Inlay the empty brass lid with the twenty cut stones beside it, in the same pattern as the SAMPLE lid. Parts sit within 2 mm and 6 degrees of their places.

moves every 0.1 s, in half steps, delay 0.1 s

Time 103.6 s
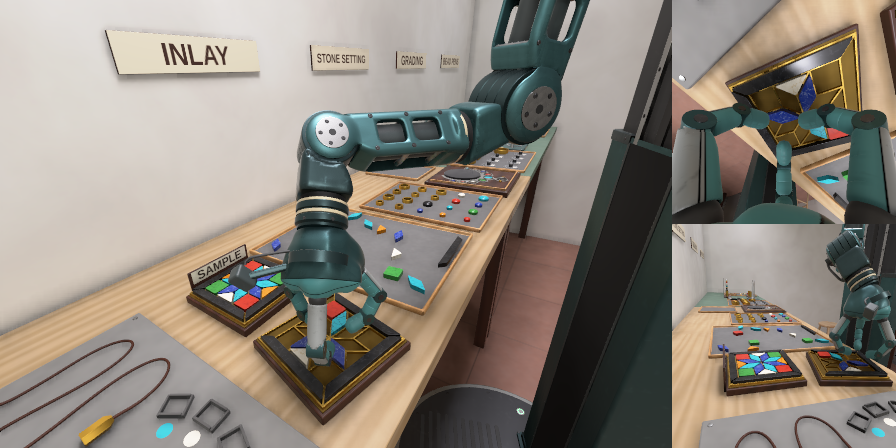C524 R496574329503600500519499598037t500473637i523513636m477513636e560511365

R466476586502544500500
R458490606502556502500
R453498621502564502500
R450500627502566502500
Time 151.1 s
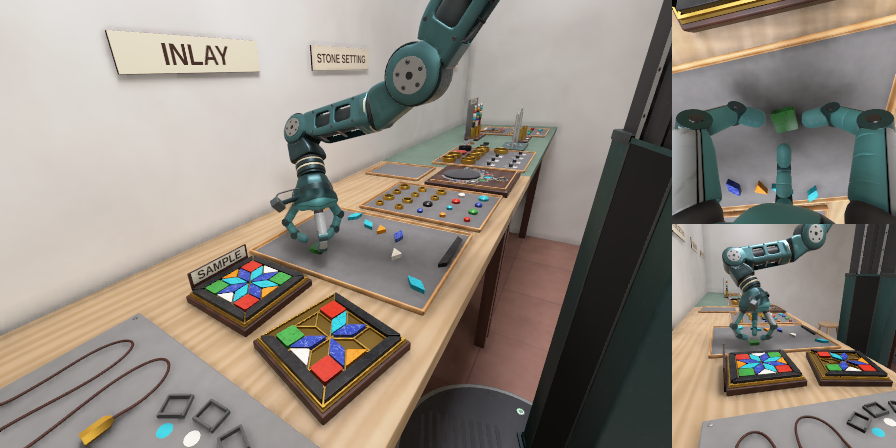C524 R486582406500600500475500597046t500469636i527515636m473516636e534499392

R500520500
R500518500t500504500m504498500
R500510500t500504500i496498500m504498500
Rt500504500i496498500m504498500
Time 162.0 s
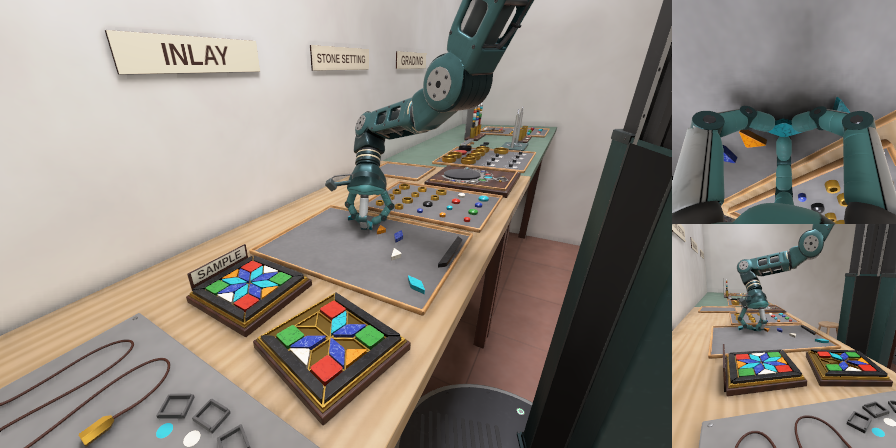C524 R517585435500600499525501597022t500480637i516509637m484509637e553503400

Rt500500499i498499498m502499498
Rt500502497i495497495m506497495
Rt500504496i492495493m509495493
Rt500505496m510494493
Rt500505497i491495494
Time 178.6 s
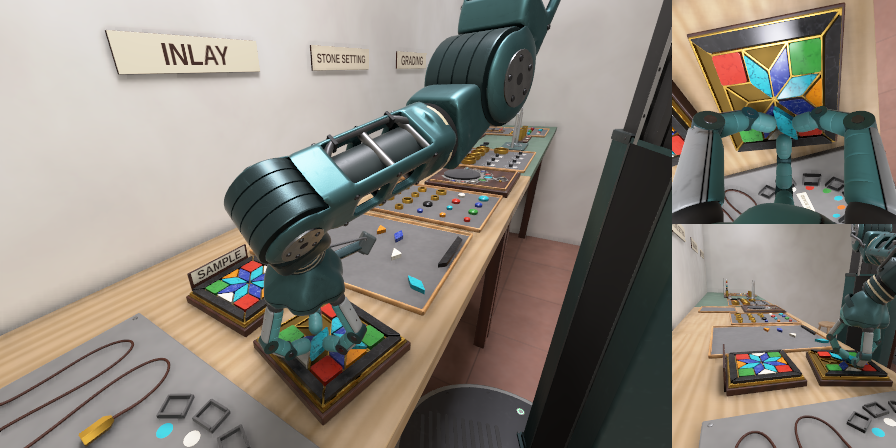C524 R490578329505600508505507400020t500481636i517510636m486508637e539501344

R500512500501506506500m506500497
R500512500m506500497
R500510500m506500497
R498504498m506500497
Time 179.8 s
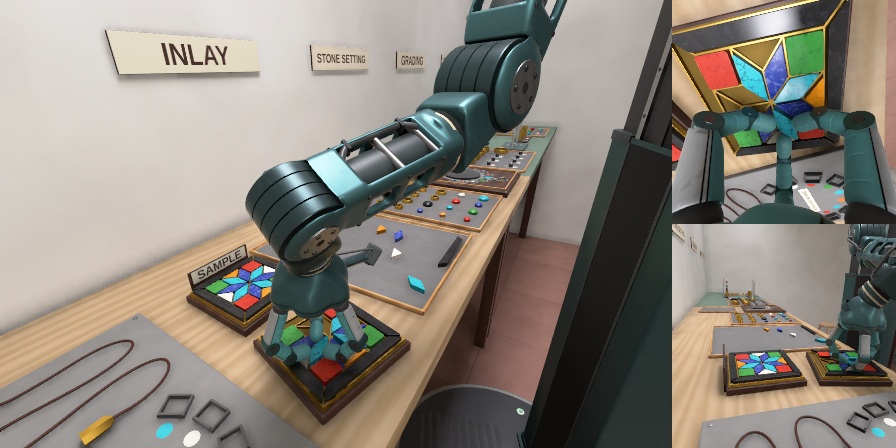C524 R490581329499600501502501400020t500481636i517510636m486508637e543504347

Rm505500498
Rm505500498
Rm505500498
Ri494496496m504500498
Rt500501500i498499499m501500500
Rt500499500i501500500m499500500
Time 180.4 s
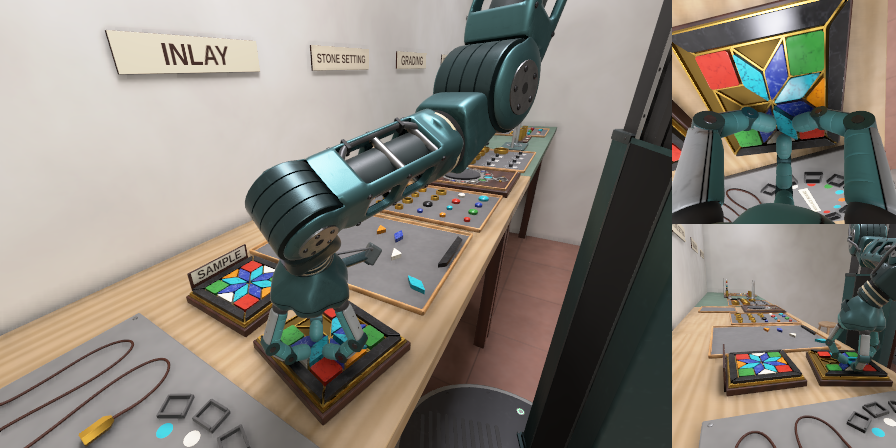C524 R490581329499600501502501400020t500481636i517510636m486508637e542504347

Rt500498500i501501500m499501500
Rt500497500i502501500m498501500
Rt500497500i503502500m497502500
Ri502501500
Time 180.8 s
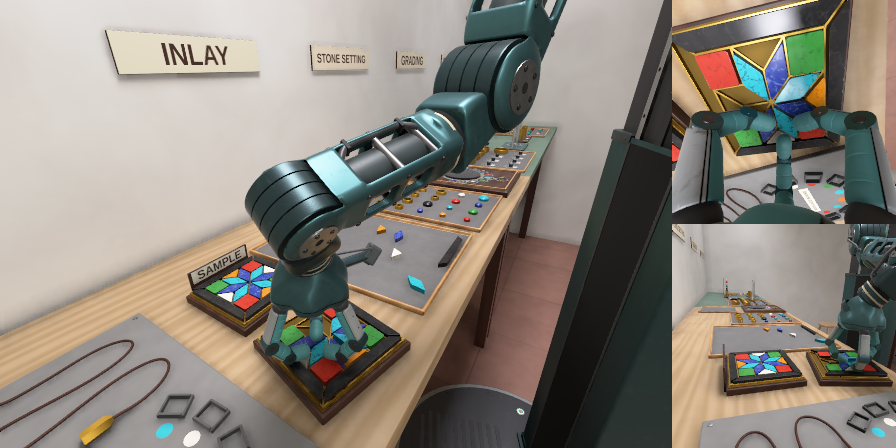C524 R490581329499600501502501400023t500479636i518510636m485509637e542504347

hold
hold
R500496500
R500490500
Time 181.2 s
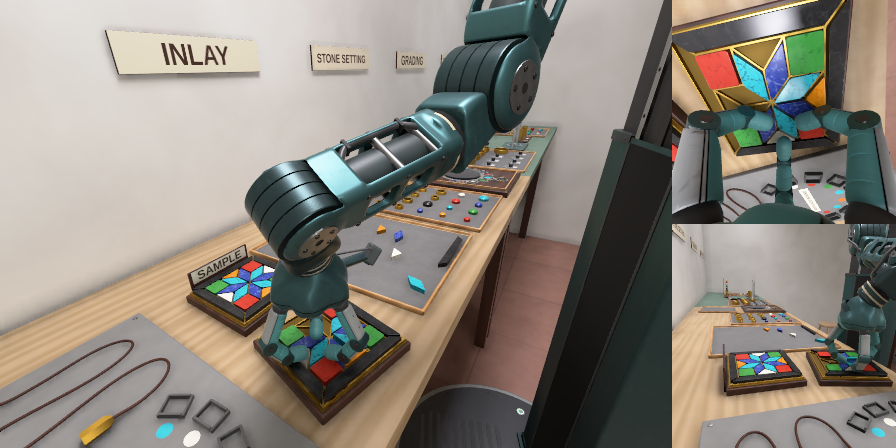C524 R490581329499600501502501400027t500478636i520511636m483510637e542504347

R501480508500502500500m497501500
R500474522500506500500
R501474552500514500500
R506480586500522500500
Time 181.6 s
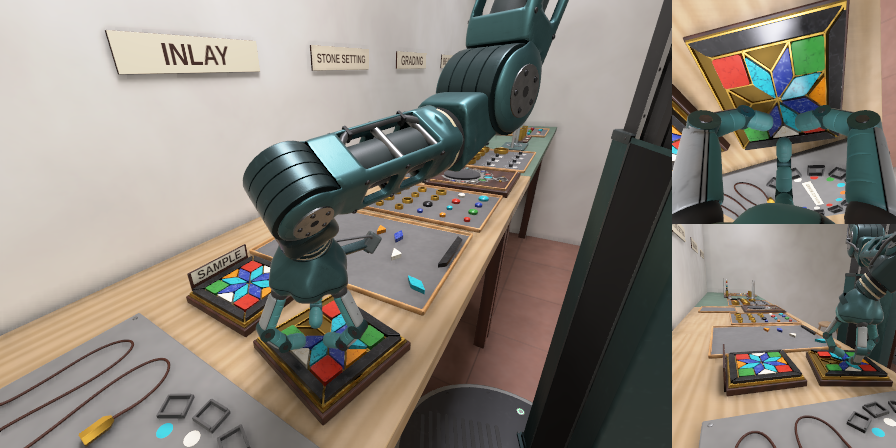C524 R490577332499600501499501400029t500477636i520511636m481511637e544505349

R515488619498530500500
R525496638498536500500
R542500645500540498500
R555500637502542498500
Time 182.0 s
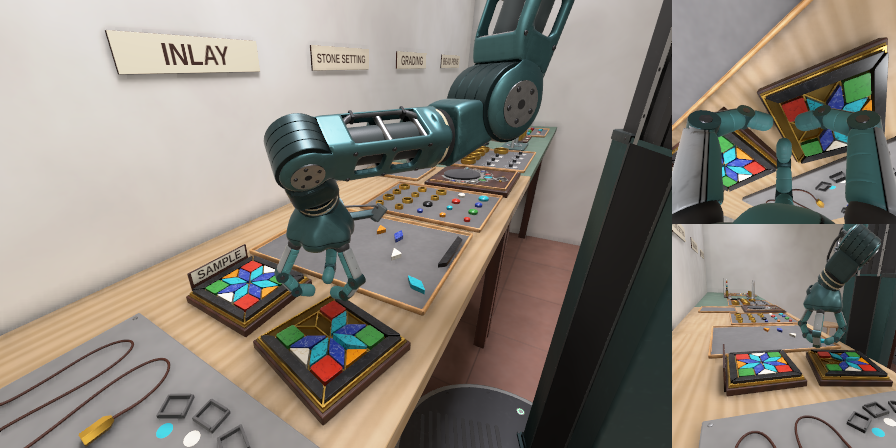C524 R493575356499600499477499403029t500477636i520511636m480512637e551509360

R570500626502544500500
R579500615502544500500
R588502600502542500500
R593502588502542498500
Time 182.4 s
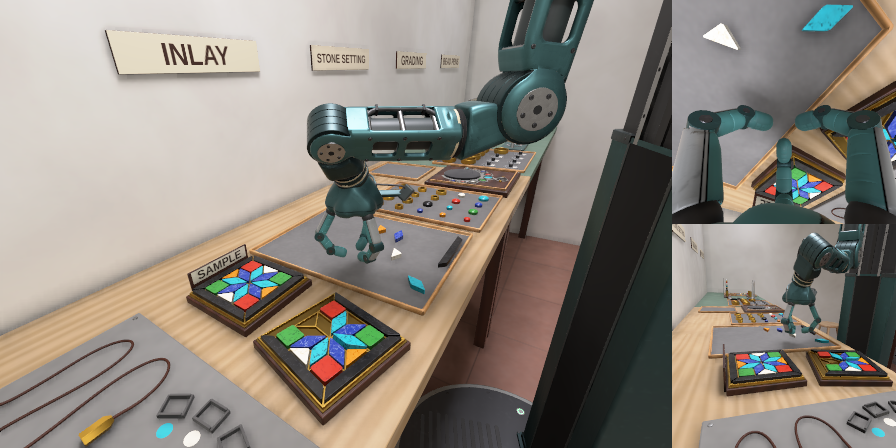C524 R508575382499600499449499414029t500477636i520511636m480512637e564511368

R589510568502538498500
R575516547502532498500
R555524529502522500500
R534528517502514500500
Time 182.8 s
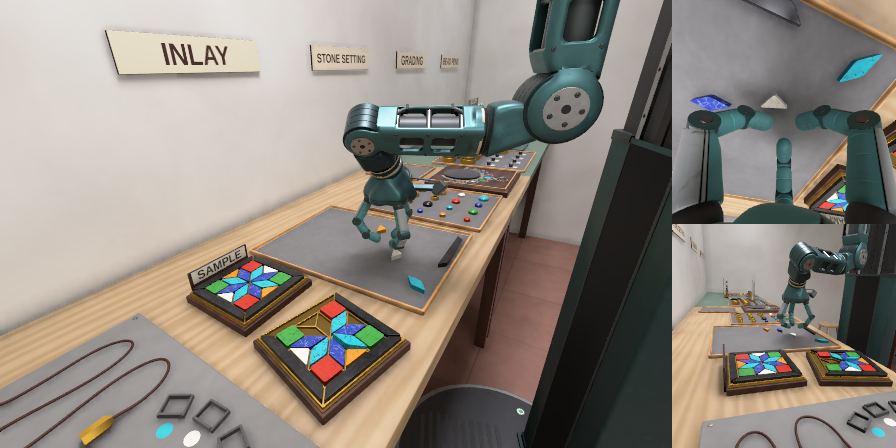C524 R525577395500600499429499430029t500477636i520511636m480512637e575512368

R517526506
R504516502
R500508500
hold
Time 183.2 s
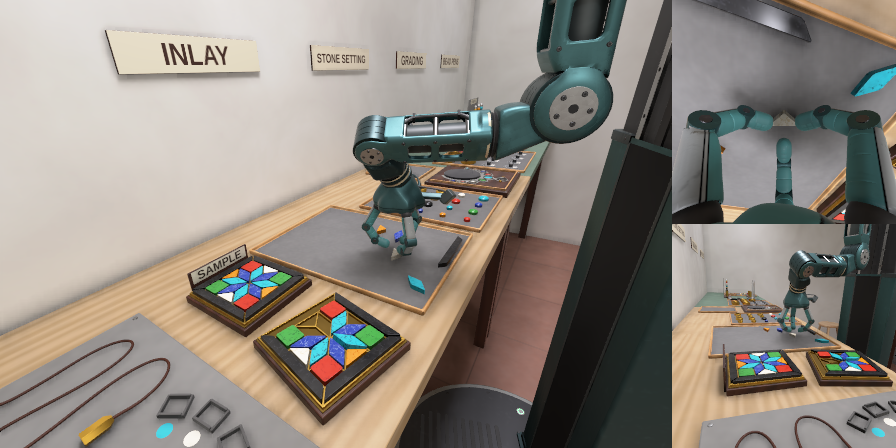C524 R528581396500600500426500433029t500477636i520511636m480512637e578511367

hold
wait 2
R500512500t500505500i496498500m505497500
R500522500
R500520500t500505500i496498500
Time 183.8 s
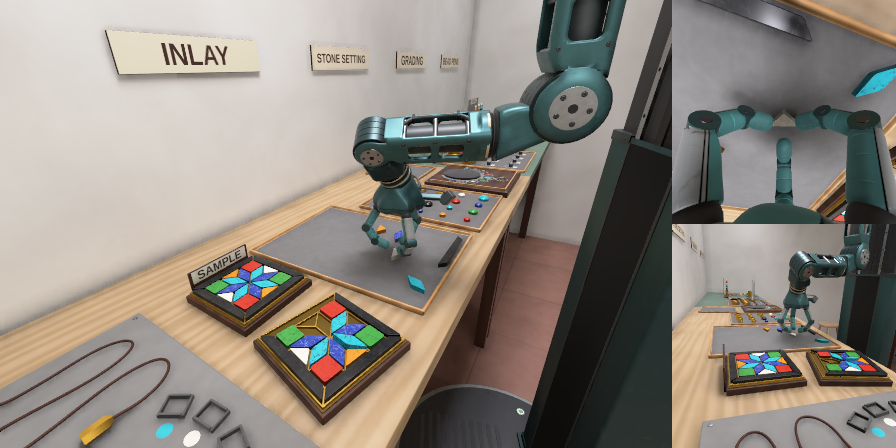C524 R528582396500600500426500433028t500478636i519511636m481511637e578511367

R500510500t500504500i496498500m505497499
R500504500t500503500i496498500m505497499
Rt500503500i496498500m504497500
Rt500504500i496498500m504498500
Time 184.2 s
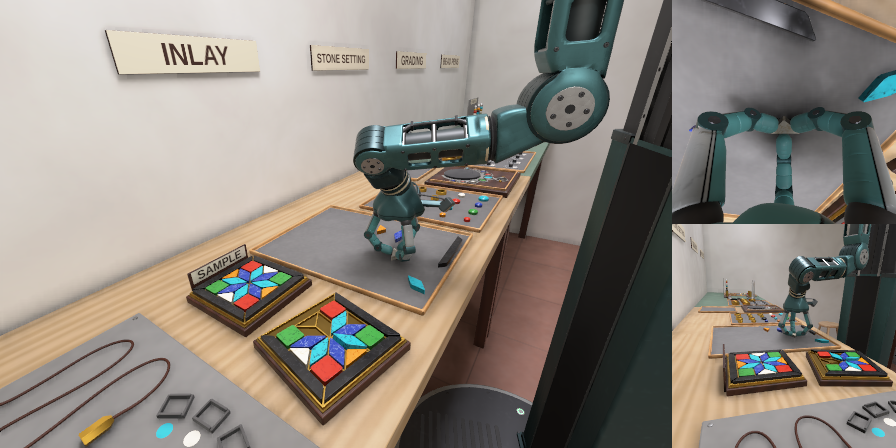C524 R528585396500600500426500433015t500484636i515508636m487508636e577511367

Rt500499500i499500500m501500500
Rt500502497i495497496m504497496
Rt500505495i492495493m508495493
Rt500507495i490494492m510494492
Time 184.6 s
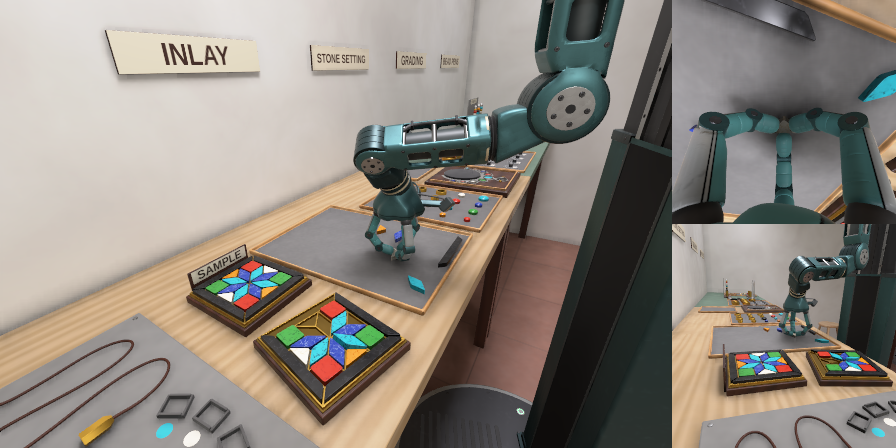C524 R528585396500600500426500433013t500485637i513508637m488507637e577511367

hold
Rt500505497i493496495m507496495
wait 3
R500498500
R500492500
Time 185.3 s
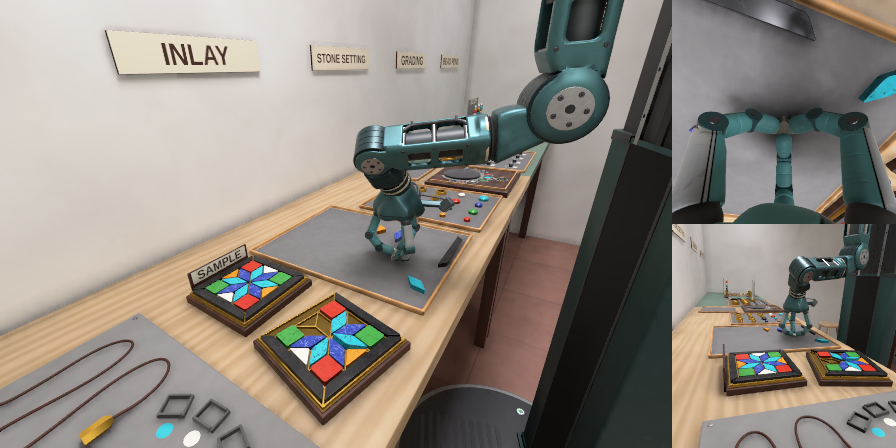C524 R528585396500600500426500433013t500485636i513508637m488507636e577511367

R500486498
R498482498500502502500
R496480498502506504500
R491480495505512508500
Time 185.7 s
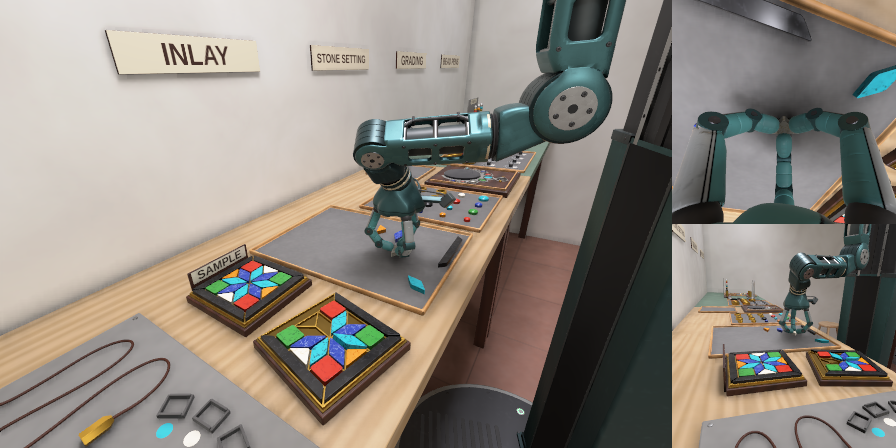C524 R528582396499600500425500433013t500485636i513508637m488507636e578511367

R489480489507518513500
R487484487508524517500
R485488485508526519500
R482490484506528520500
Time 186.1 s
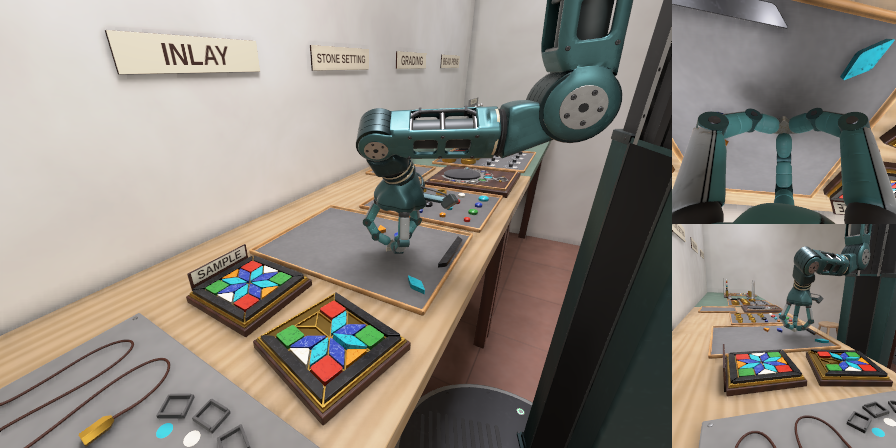C524 R525578394490599506417495444013t500485636i513508637m488507636e580511366

R482492484502528518500
R482492484500526518500
R482492484500526518500
R484492481498526518500
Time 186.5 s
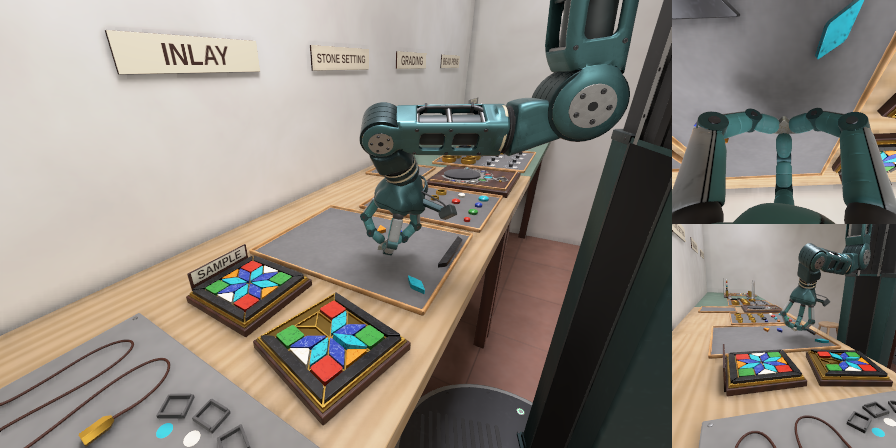C524 R521577391478597511409484461013t500485636i513508637m488507636e582511367

R484492481494526519500
R484494481491526515500
R482494482491526513500
R482494480491524511500
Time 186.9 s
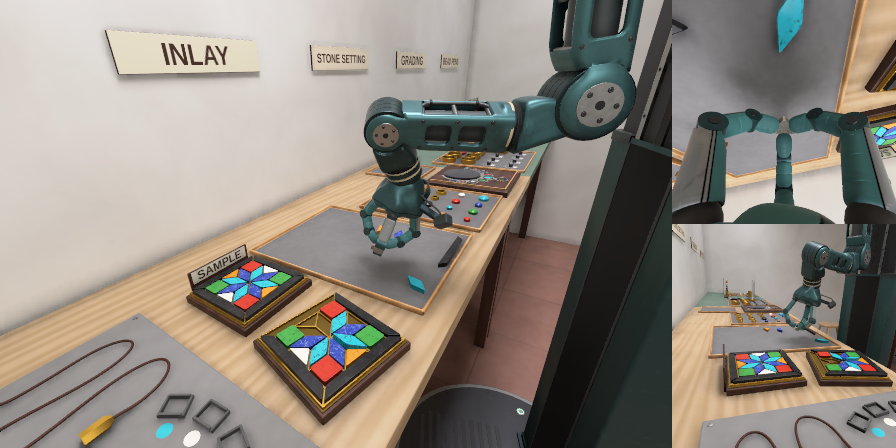C524 R518575387470594513406472480013t500485636i513508637m488507636e584511367

R484494479489524511500
R484496479489526511500
R486496479487526511500
R486494479487524509500
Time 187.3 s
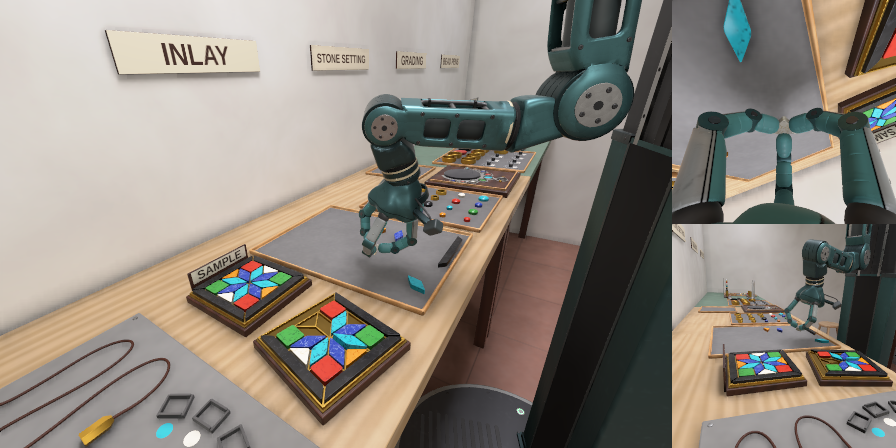C524 R514574383464593512407464499013t500485636i513508637m488507636e584511367

R486494479487524509500
R486498477487524507500
R486500475484524503500
R486500477484524501500
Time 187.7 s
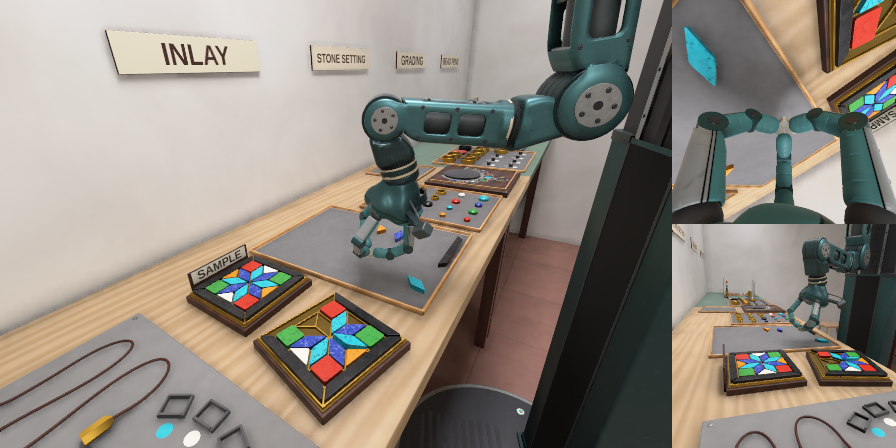C524 R511573378461592510410460519013t500485636i513508637m488507636e584511367

R486500477484524499500
R488502475484524498500
R488502475484524498500
R488502475486524497500
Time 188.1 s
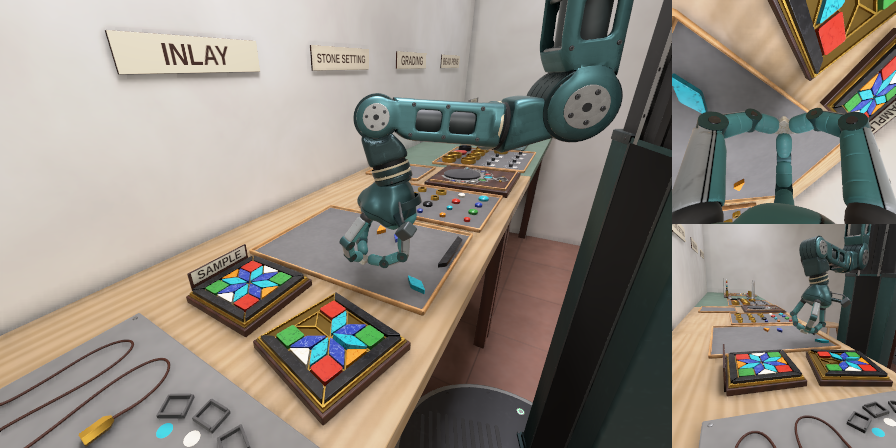C524 R509573373463593507415464539013t500485636i513508637m488507636e581511367

R488502475486526495500
R489504473487526489500
R489506473489524487500
R487506471489524485500
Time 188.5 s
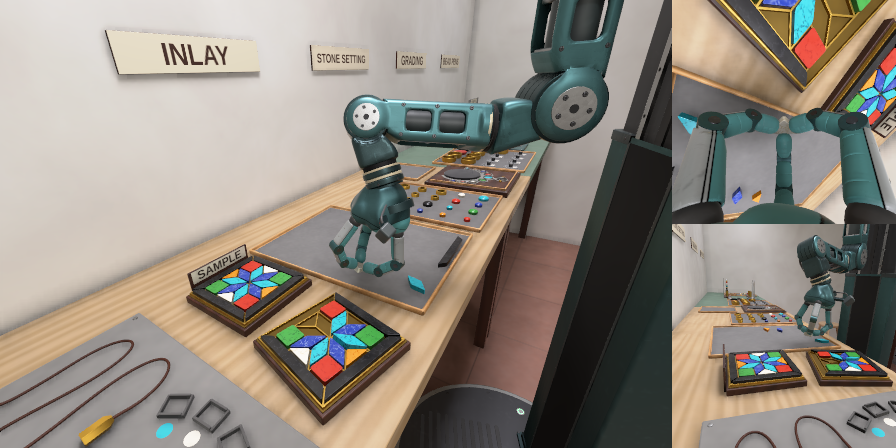C524 R506574367469595504422473557013t500485636i513508637m488507636e577512368

R489506473490526483500i492496494m508495494
R491506473492526481500
R491506471494526480500
R491504471494528480500
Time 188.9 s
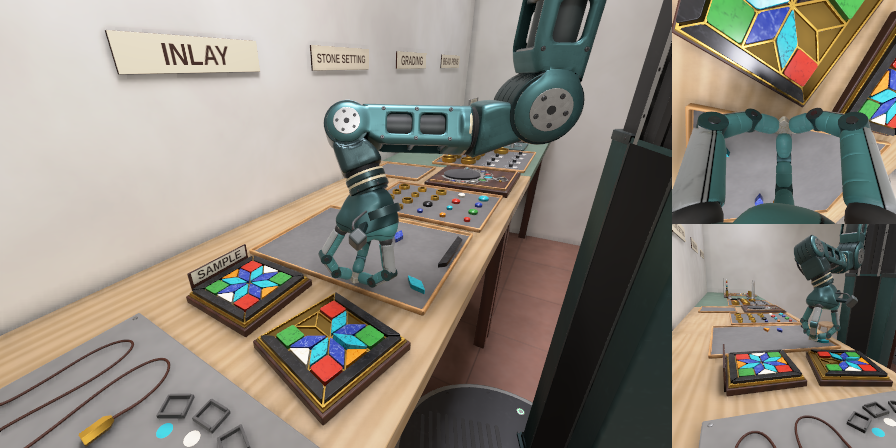C524 R505576362482598503432485571013t500485636i513508637m488507636e570512368

R491504471496528482500
R493504471498528482500
R493504469500526480500
R495504468502526482500
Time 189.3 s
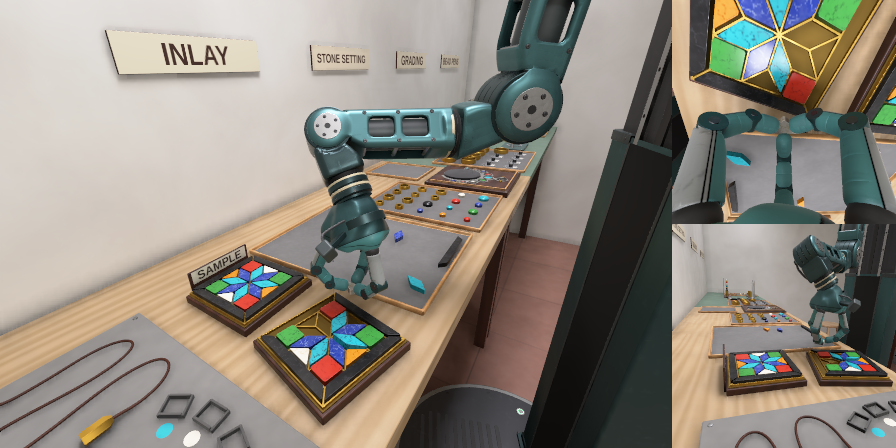C524 R504577355496600504446495584013t500485636i513508637m488507636e563511368

R495502470505528486500
R497502470503528492500
R497500470504528496500
R499502470502526498500
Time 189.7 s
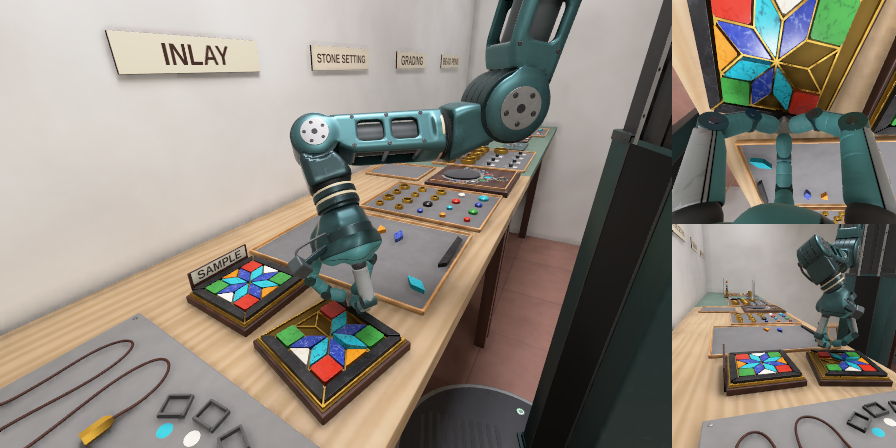C524 R503577349507600506463497593013t500485636i513508637m488507636e558511367

R499502472502524500500
R502504478502518500500
R501504486500512502500
R499504492500506502500
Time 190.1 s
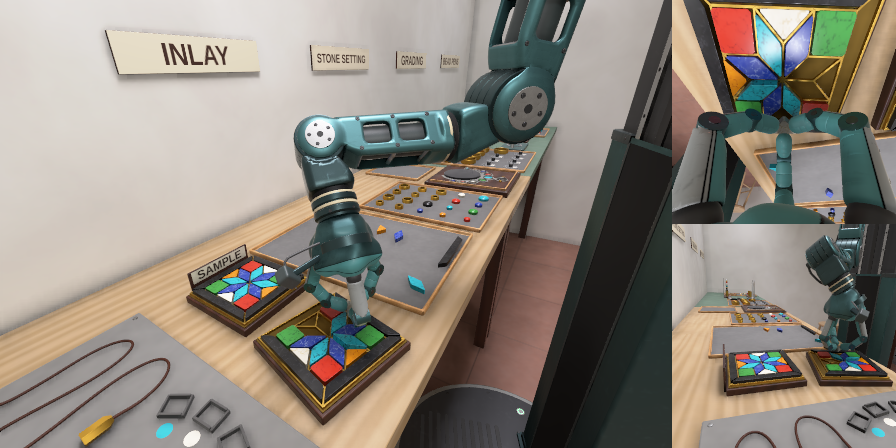C524 R503578344509599507478495597013t500485636i513508637m488507636e559511367

hold
R500502500
hold
hold
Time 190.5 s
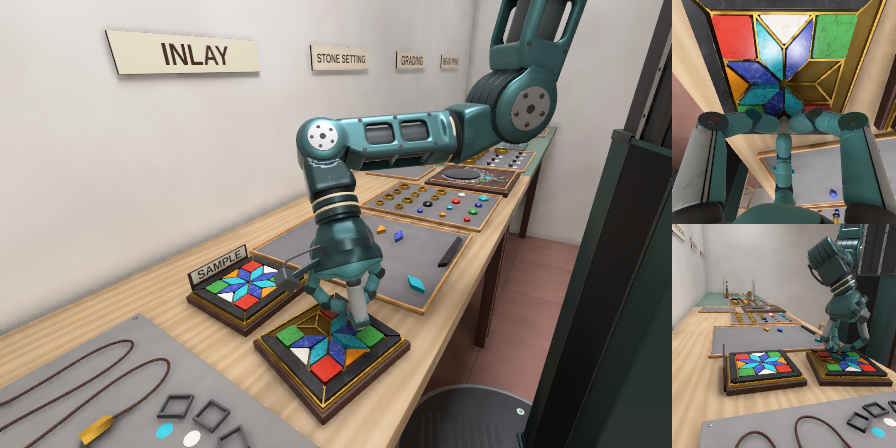C524 R503578343508599507479495598013t500485636i513508637m488507636e560511366

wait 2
R500506502
R500514502498500502500
R500514500
R500510500
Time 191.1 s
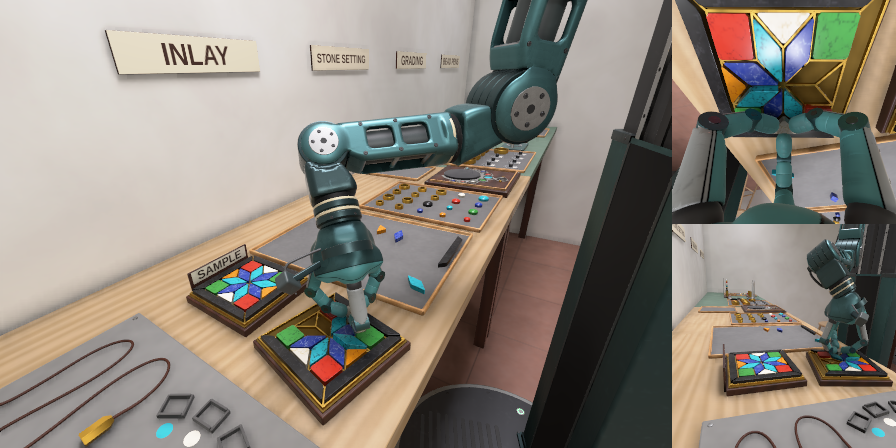C524 R503580343507600506479496598013t500485636i513508637m488507636e560511367

R498504498
hold
R498500498494500505500
R500500500491500511500
